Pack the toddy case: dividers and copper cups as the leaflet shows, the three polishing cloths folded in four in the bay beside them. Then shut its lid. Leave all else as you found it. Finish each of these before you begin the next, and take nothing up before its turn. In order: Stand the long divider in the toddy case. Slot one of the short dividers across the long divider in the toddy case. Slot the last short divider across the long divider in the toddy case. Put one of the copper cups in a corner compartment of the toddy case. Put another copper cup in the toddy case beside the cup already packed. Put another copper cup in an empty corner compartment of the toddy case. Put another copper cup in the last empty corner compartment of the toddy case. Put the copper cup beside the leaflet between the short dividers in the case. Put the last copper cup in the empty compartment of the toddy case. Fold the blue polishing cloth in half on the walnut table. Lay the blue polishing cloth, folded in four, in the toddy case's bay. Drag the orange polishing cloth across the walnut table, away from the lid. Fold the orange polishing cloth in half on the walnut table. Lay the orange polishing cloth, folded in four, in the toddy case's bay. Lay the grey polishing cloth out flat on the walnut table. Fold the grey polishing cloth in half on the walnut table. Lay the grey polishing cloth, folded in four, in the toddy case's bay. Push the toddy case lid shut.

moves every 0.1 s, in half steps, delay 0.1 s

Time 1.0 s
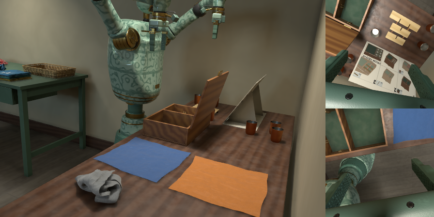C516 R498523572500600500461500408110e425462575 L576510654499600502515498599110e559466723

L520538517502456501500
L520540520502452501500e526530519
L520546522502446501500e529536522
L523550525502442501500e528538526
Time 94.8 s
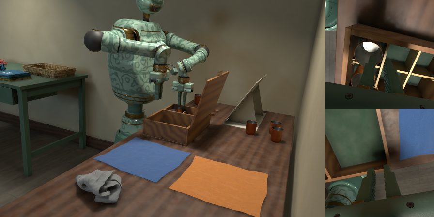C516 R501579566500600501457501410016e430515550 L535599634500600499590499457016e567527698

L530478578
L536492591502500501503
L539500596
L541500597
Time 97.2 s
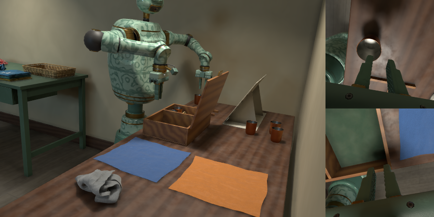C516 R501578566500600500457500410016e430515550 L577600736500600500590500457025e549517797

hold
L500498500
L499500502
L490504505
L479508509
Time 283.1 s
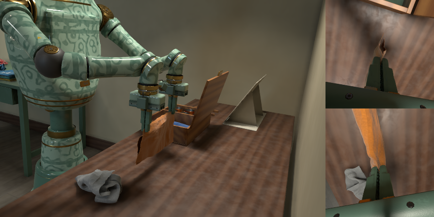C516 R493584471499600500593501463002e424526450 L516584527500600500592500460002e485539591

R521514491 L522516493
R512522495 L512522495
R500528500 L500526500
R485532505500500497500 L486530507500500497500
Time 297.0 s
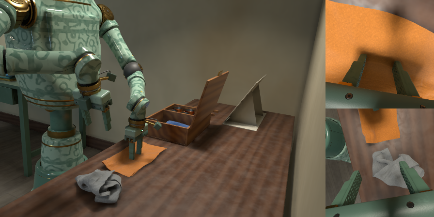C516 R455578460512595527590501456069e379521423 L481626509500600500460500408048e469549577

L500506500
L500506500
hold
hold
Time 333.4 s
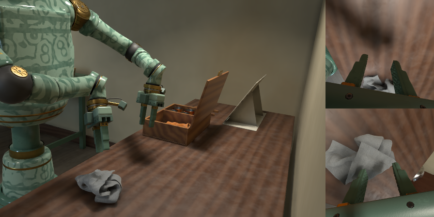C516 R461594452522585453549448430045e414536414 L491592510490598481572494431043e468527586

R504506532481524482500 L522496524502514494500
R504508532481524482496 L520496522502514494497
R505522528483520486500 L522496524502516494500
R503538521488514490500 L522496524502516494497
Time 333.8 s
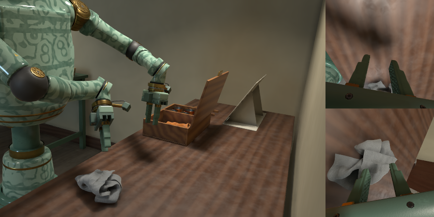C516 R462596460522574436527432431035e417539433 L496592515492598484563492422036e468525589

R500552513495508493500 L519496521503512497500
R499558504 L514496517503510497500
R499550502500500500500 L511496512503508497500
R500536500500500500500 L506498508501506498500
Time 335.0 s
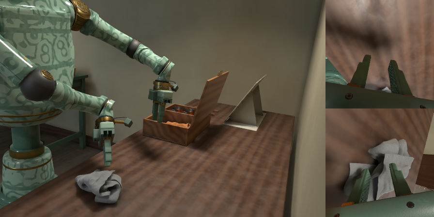C516 R462611462521570432521429433035e415542443 L500591521493599486554492416033e468524590

R511510493
R513512490
R510510482
R507508477498498499500
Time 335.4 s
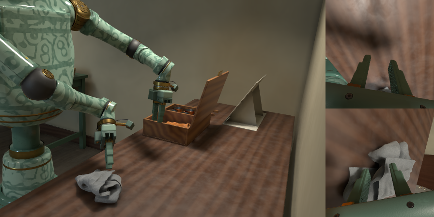C516 R465613460521570432521429433035e415542444 L500591521493599486554492416033e468524590

R502504470
R497502469
R496500471
R498500475e504494474
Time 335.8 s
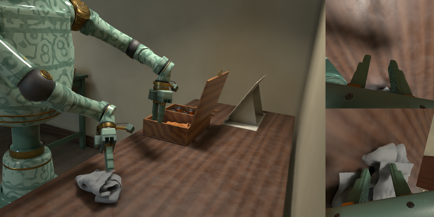C516 R465614454522569432522428434035e415542438 L500591520493599486554492416033e468524590

R499498483
R499498489
hold
R500500497
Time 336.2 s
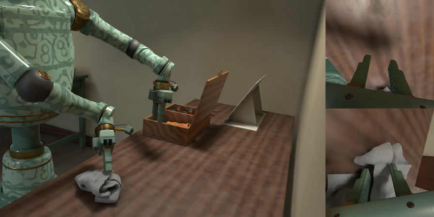C516 R465614451522569432521428434035e415541436 L500591521493599486554492416033e468524590

R498500499
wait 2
R501500496
R502502491500500500493
R502500491
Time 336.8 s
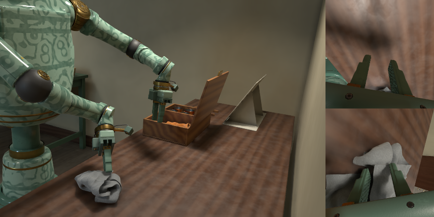C516 R465614451522569432521428434035e415541435 L500591521493599486554492416033e468524590

hold
hold
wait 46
R500500500500500500490
hold
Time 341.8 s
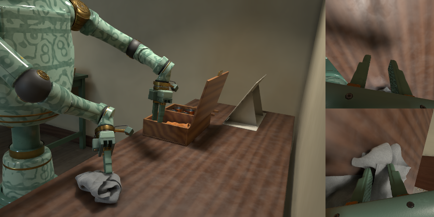C516 R465614450522569432521428434028e415541435 L500591521493599486554492416033e468524590

hold
hold
R497500500500500500493
hold
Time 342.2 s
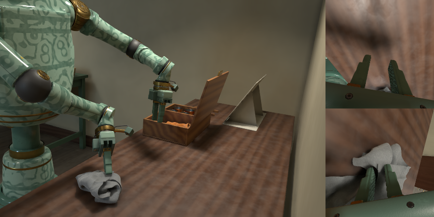C516 R465614450522569432522428434018e415541435 L500591521493599486554492416033e468524590

hold
R500498500
R500498500500500500494
R500498500500500500494
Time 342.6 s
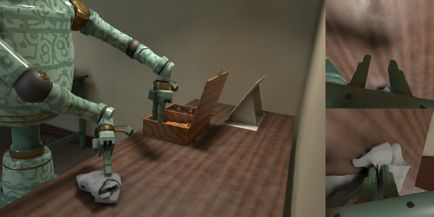C516 R465614450522569432522428434003e415541435 L500591521493599486554492416033e468524590

R500500500
hold
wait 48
R498490499
R497480500
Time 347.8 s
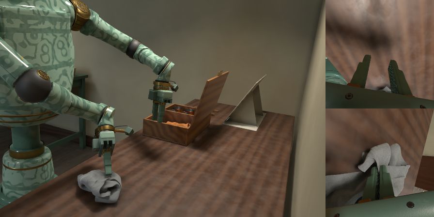C516 R465614450522569432522428434003e415541434 L500591521493599486554492416033e468524590

R497470500
R496464502501502498500
R496464499504502501500
R493468496507504501500
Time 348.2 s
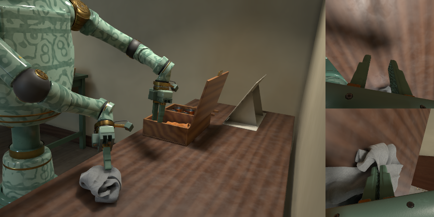C516 R465608450522570432521429433003e416540430 L500591521493599486554492416033e468524590

R492474494513506500500
R494478492516506500500
R492482491516506500500
R491484492516508503500
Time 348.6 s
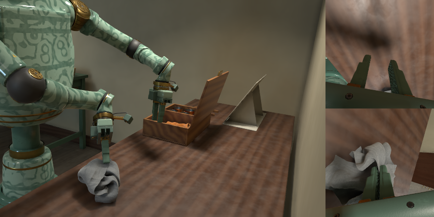C516 R463603449520576438519435426003e415539422 L500591520493599486554492416033e468524590

R494482492517508501500
R494482492517508501500
R492482491516506500500
R491482492517506501500
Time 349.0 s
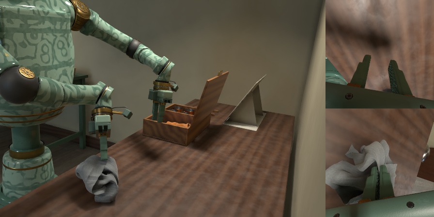C516 R462599447516583447515445418003e414537415 L500591521493599486554492416033e468524590

R491482492517508501500
R492482491517508501500
R494482492517508501500
R494482492516506500500
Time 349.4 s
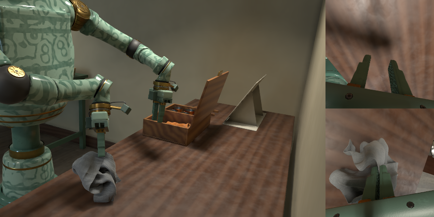C516 R460596445513589457511456411003e411535408 L500591521493599486554492416033e468524590

R494484495514506502500
R494486495512506502500
R495488496510504501500
R497492497506502500500
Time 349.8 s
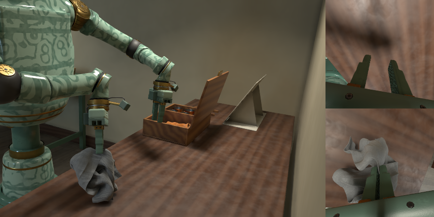C516 R459592444511593465507465407003e409534404 L500591521493599486554492416033e468524590

R498496499503502500500
hold
hold
hold
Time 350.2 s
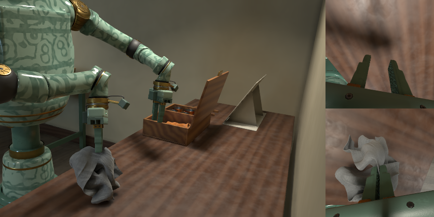C516 R459592443510594467506467406003e409534403 L500591521493599486554492416033e468524590

hold
hold
hold
L494500492497496500503
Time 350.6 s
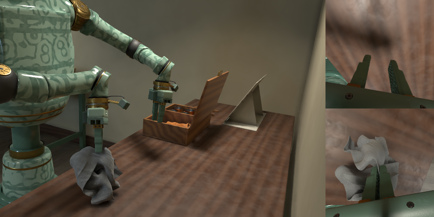C516 R459592443510594467506467406003e409534403 L500591520493599486554492416033e468524590

L487504481495492503512
L478508471492488509500
L471510463490484512511
L467510456487480515500
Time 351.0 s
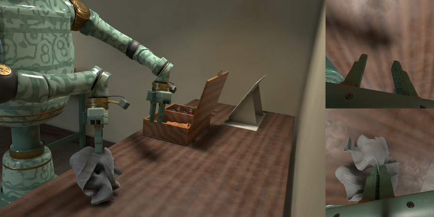C516 R459592443510594467506467406003e409534403 L497592516490598482559491420056e468526588

L465512452484478515511
L465512449484478515500
L463512448486478517511
L462512449486478517500
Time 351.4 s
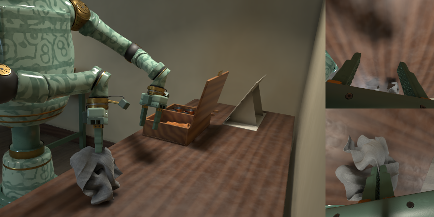C516 R459592443510594467506467406003e409534403 L490595506484594470572491431078e467530586

L462512449484476515511
L463512450486476514500
L466512450486478514508
L469510456487480515500
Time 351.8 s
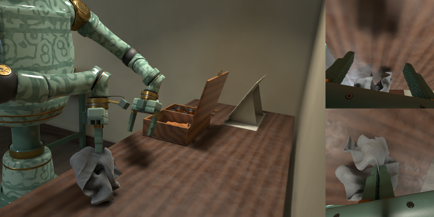C516 R459592443510594467506467406003e409534403 L482598496480588458584493446097e464536583

L474508462490484512503e483528489
L481506473491488508500e485522493
L484504481493492505500
L494500492
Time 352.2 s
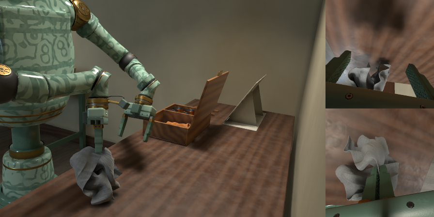C516 R459592443510594467506467406003e409534403 L477600488478583449589497455100e462540582

hold
hold
R498502499502498501500
R498506496504498501500
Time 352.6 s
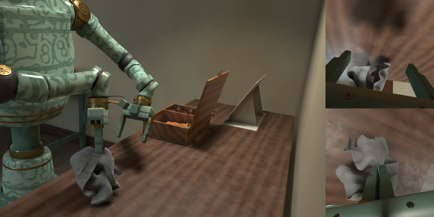C516 R459592443510594468507467406003e409534403 L477600488478583448590497456100e462540582

R498512490507496504500
R498514487510494503500
R498516487512494505500
R498518487512494505500
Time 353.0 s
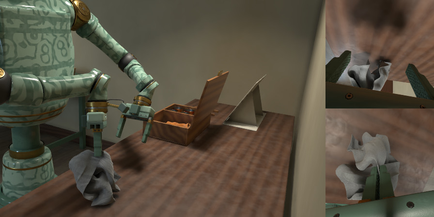C516 R459595441509596474511473404003e406535401 L477600488478583449590497456100e462540582

R496520486512494508500
R496520486513494506500
R497520485512494505500
R496522483510494503500
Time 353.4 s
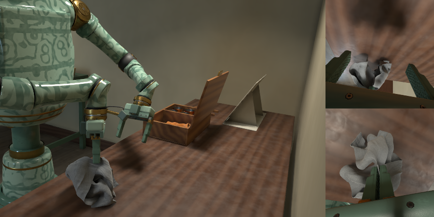C516 R458599438505598483516482403003e402537398 L477600488478583449590497456100e462540582

R496526483506496502500
R494530482
R496534480
R494534479
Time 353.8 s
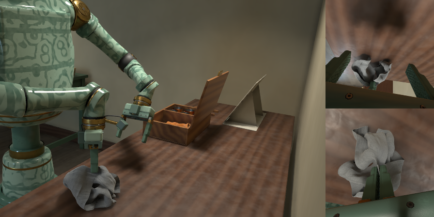C516 R457606434504599485518485403003e399539397 L477600488478583449590497456100e462540582

R495534478
R494534479
R496534480
R496534480
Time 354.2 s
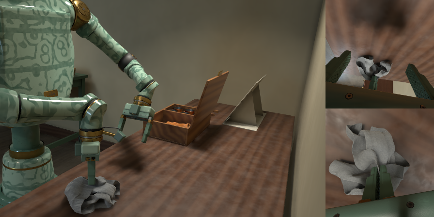C516 R457613430504599485518485403003e396541397 L477600488478583449590497456100e462540582

R495534478
R494530474
R494520474
R494514474
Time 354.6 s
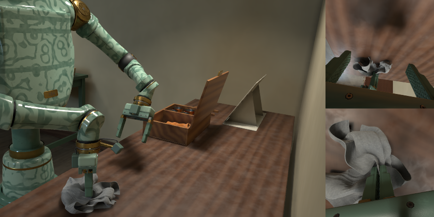C516 R455619425504599485518485403003e394542396 L477600488478583449590497456100e462540582

R496508480
R498504487
R498502493
hold
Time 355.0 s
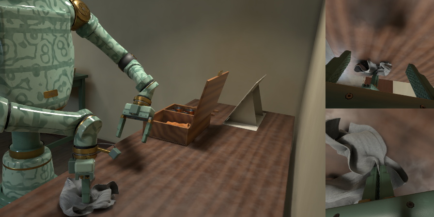C516 R455621422505599485518485403003e392542395 L477600488478583449590497456100e462540582

hold
hold
hold
hold
R500498500502500501521
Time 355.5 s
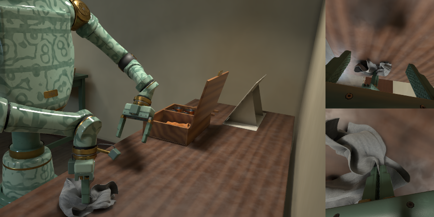C516 R455621421505599485518485403003e392542395 L477600488478583449590497456100e462540582

hold
hold
hold
hold
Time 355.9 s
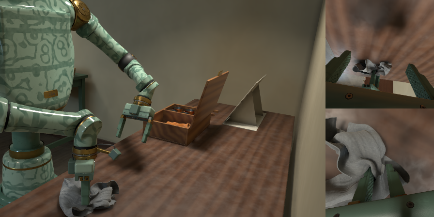C516 R455621421504599486518485403024e393542395 L477600488478583449590497456100e462540582

hold
R497486503e502490491
R498468506
R496450507
R497440510500496500508
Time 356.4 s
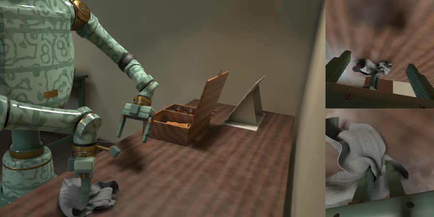C516 R454616422504599486519485403024e393540393 L477600488478583449590497456100e462540582

R495444506502488501500
R496452502503480503509
R497464497505474504500
R497472495505470504510
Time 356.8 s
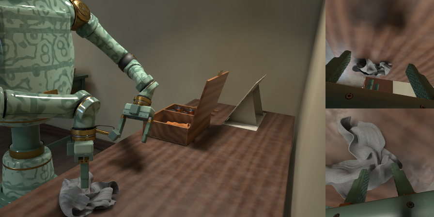C516 R454605423505599488528487405041e392536388 L477600488478583449590497456100e462540582

R495476493505468504500
R495478493505468504510
R498478493505468504500
R498476493502468504510
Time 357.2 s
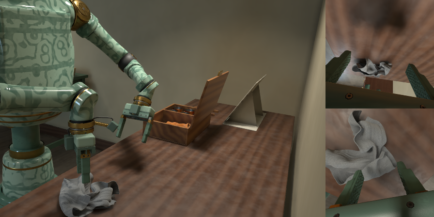C516 R453601422505600492550491414061e391533385 L477600488478583449590497456100e462540582

R495476493502468504500
R495478493505468504509
R496476492505468504500
R495476493505468504510
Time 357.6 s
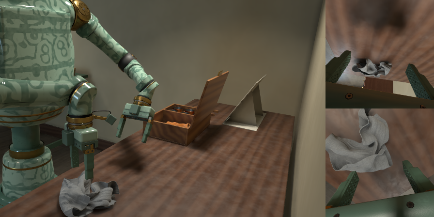C516 R453596420504600495568494427080e390530382 L477600488478583449590497456100e462540582

R495476493505468504500
R495478493505468504507
R498478493505472504500
R497482495503476503503
